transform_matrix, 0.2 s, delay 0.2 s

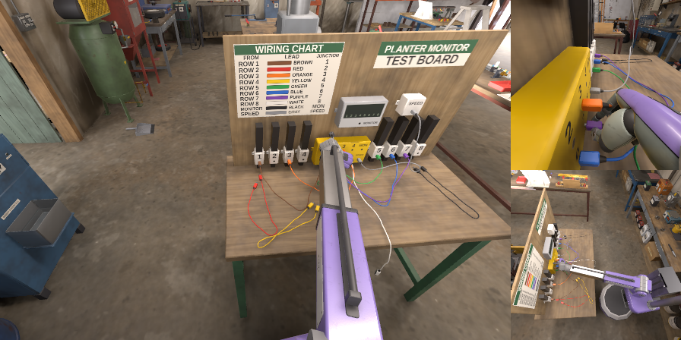R 848 -452 923, 55 -14 -82, -37 -93 -9, 0, tips 8 43 120, 16 65 123, 7 32 69, -8 28 63, -17 31 56. Base. Camera 35 154 1692, 73 -14 -67, -19 -98 0
matrix: 0.747 -0.368 0.554 0.848 -0.354 -0.925 -0.138 -0.452 0.563 -0.093 -0.821 0.923; gripper: 0.000; thumb: 0.008 0.043 0.120; index: 0.016 0.065 0.123; middle: 0.007 0.032 0.069; ring: -0.008 0.028 0.063; little: -0.017 0.031 0.056
base: 0.000 0.000 0.000

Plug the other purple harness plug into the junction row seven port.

matrix: 0.761 -0.375 0.529 0.859 -0.271 -0.925 -0.265 -0.450 0.589 0.059 -0.806 0.919; thumb: 0.020 0.074 0.101; index: 0.022 0.027 0.107; ring: -0.008 0.029 0.062; little: -0.017 0.031 0.057
